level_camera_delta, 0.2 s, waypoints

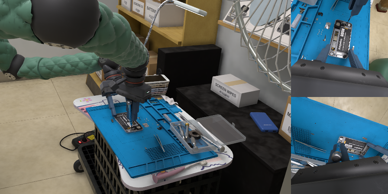R -11 550 1001, 0 100 0, -82 -1 57, 10. L -50 594 1111, 30 74 -61, -89 0 -45, 56. Base. Camera 618, 3 43 90, 100 -6 0

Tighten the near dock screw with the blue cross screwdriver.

R499501501500511500491 L500502500501500500501 B500500500
